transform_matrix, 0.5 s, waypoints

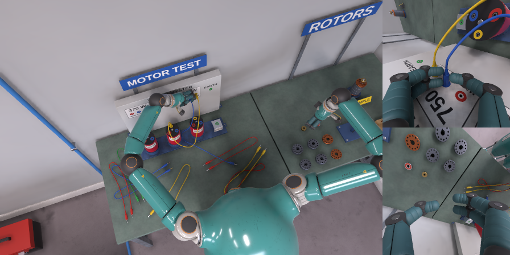R 358 -460 255, 8 17 -98, -57 82 9, 22, tips 0 -20 129, 12 19 131, -12 19 131. L 662 35 244, 22 -69 -69, 1 71 -71, 9, tips 0 14 129, 12 -12 130, -12 -12 130. Base. Camera -92 202 1548, 42 -9 -90, -30 -95 -5
right matrix: -0.819 -0.567 0.084 0.358 -0.549 0.819 0.168 -0.460 -0.164 0.091 -0.982 0.255; gripper: 0.022; thumb: 0.000 -0.020 0.129; index: 0.012 0.019 0.131; middle: -0.012 0.019 0.131
left matrix: -0.976 0.011 0.217 0.662 -0.145 0.709 -0.690 0.035 -0.161 -0.705 -0.691 0.244; gripper: 0.009; thumb: 0.000 0.014 0.129; index: 0.012 -0.012 0.130; middle: -0.012 -0.012 0.130
base: 0.000 0.000 0.000

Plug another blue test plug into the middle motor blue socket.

right matrix: -0.993 0.111 0.049 0.366 0.115 0.991 0.071 -0.369 -0.041 0.076 -0.996 0.215; thumb: 0.000 -0.021 0.129; middle: -0.012 0.019 0.130
left matrix: -0.976 0.012 0.218 0.630 -0.145 0.709 -0.690 0.066 -0.163 -0.705 -0.690 0.274; gripper: 0.022; thumb: 0.000 0.021 0.129; index: 0.012 -0.020 0.130; middle: -0.012 -0.020 0.130
